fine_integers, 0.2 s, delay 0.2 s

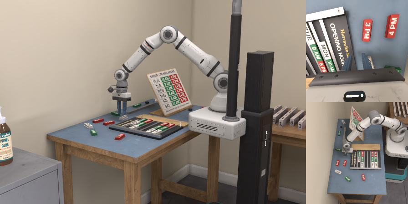R 577 289 64, -4 5 -100, 100 5 -4, 29. Base. Camera -1015 1860 669, 63 -74 -24, -76 -65 0
57664,28879,6392,-21246,-22327,-113,2896,0,0,0

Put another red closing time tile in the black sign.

67053,35849,6120,-22095,-22143,-99,2896,16,0,-1
